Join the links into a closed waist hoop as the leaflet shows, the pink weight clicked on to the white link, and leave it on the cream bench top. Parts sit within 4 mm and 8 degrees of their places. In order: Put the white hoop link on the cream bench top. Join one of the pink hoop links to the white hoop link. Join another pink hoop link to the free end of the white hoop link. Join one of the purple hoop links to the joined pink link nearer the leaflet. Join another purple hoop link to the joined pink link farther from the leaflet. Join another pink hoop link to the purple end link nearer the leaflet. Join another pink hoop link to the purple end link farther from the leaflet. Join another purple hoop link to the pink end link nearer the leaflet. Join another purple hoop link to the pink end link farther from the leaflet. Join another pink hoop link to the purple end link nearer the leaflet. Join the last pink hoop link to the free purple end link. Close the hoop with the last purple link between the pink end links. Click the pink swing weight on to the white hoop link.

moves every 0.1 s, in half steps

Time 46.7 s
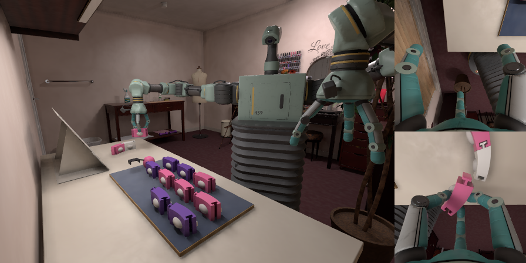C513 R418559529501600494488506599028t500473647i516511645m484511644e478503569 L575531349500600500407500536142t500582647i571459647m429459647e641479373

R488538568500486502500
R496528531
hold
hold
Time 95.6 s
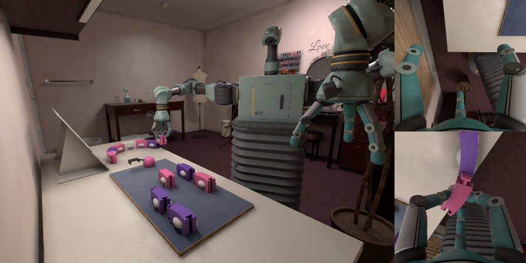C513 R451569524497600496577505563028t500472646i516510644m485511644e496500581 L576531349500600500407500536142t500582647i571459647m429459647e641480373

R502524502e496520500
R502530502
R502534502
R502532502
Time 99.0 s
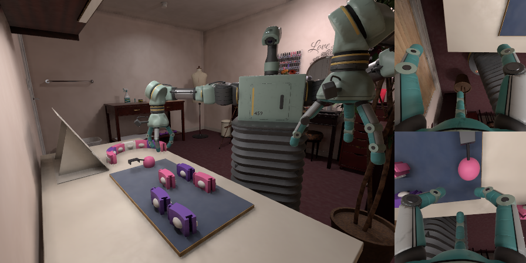C513 R460563454501600497494503600063t500460646i534519647m465520646e450507529 L575531349500600500407500536142t500582647i571459647m429459647e641480373

R529496345500430500500
R529496347500432502500
R531496347500432502500
R531496347500434502500
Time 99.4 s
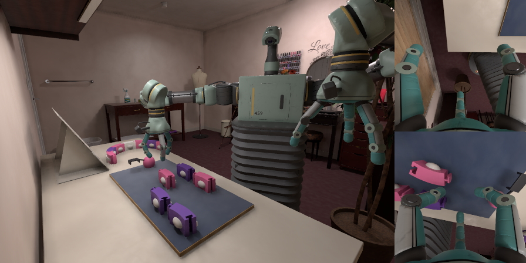C513 R465563426501600499453501588063t500460646i534519647m465520646e446513498 L575531349500600500407500536142t500582647i571459647m429459647e641480373

R533498347500434502500
R534496349500436502500
R536496348498440502500
R534498353498444502500
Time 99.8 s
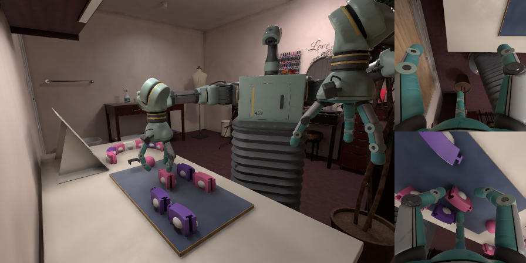C513 R470563399501600500423501564063t500460646i534519647m465520646e451512470 L576531349500600500407500536142t500582647i571459647m429459647e641480373

R533502359498450502500
R528508382498460502500
R522518417498474502500
R512520454498486502500
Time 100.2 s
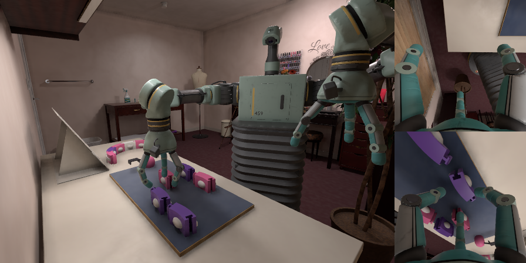C513 R475566379500600501411500545063t500460646i534519647m465520646e461510449 L576531348500600500407500536142t500582647i571459647m429459647e641480373

R506514483498494500500
hold
hold
hold
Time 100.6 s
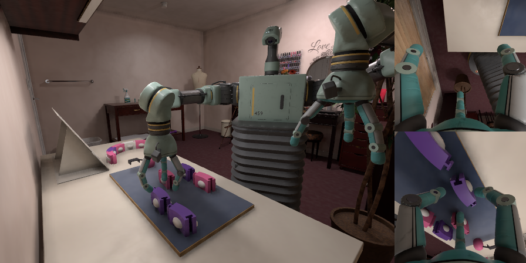C513 R475567378500600500410500544063t500460646i534519647m465520646e462511447 L576531349500600500407500536142t500582647i571459647m429459647e642479373

hold
R500512502
R500528502
R500540504
R500538502
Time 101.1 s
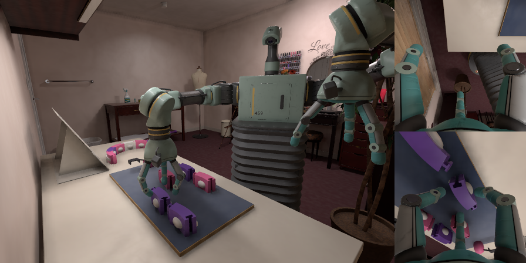C513 R475570378500600500410500544063t500460646i534519647m465520646e462514448 L576531349500600500407500536142t500582647i571459647m429459647e641480373

R500526502
R502514502t500504500i496498500m503498500
Rt500512500i490494500m510494500
Ri490494500
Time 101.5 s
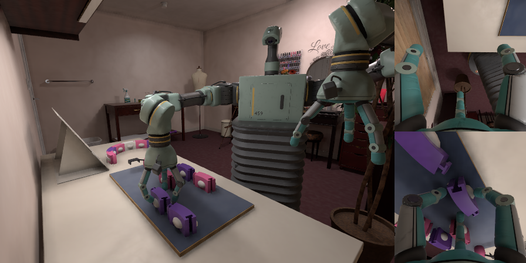C513 R475575378500600500410500544056t500464646i531518647m468518646e462516448 L576531349500600500407500536142t500582647i571459647m429459647e641480373

Rt500512500i489494500m510495500
R500498502t500505500i495497500m509495500
Rt500501500i498499499m501500500
Rt500505498i491495496m508497497
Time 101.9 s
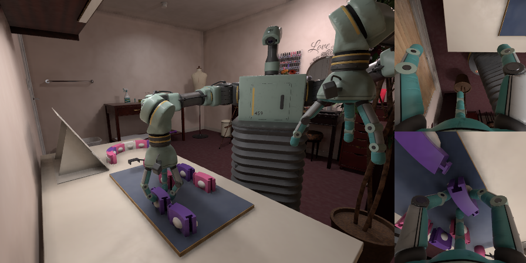C513 R475575378500600500410500544040t500473647i526514648m475513647e462516448 L576531349500600500407500536142t500582647i571459647m429459647e641480373

Rt500511495i483491492m514493493
Rt500514494i479488490m519491491
hold
hold
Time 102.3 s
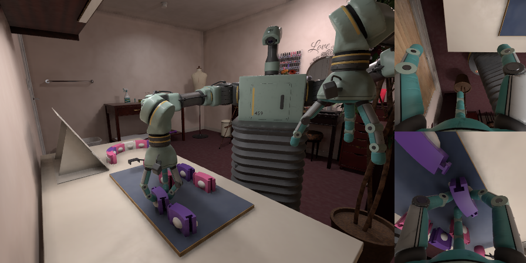C513 R475575378500600500410500544029t500479644i524515646m481505643e462516448 L576531349500600500407500536142t500582647i571459647m429459647e641480373

Rt500509497i479487490m513498495
hold
hold
R502476504m513499495
R500450504
